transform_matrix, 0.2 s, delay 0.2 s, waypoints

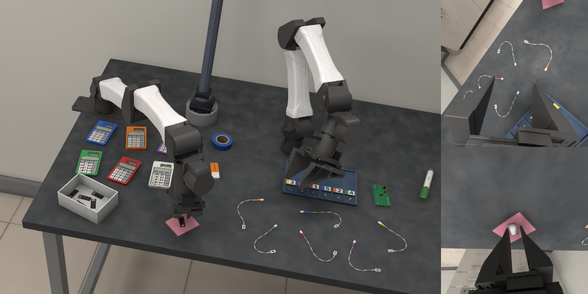R 440 60 22, 21 11 -97, -40 92 2, 23. L 321 326 120, 55 -21 -81, -77 -51 -39, 75. Camera 1523 299 1245, -74 -11 -66, -22 97 9
right matrix: -0.892 -0.403 0.207 0.440 -0.388 0.915 0.108 0.060 -0.233 0.016 -0.972 0.022; gripper: 0.023
left matrix: 0.331 -0.766 0.551 0.321 -0.835 -0.510 -0.208 0.326 0.440 -0.391 -0.808 0.120; gripper: 0.075

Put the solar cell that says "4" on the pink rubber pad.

right matrix: -0.892 -0.403 0.207 0.438 -0.388 0.915 0.108 0.059 -0.233 0.016 -0.972 0.033; gripper: 0.045
left matrix: 0.331 -0.766 0.551 0.321 -0.835 -0.510 -0.208 0.326 0.440 -0.392 -0.808 0.120
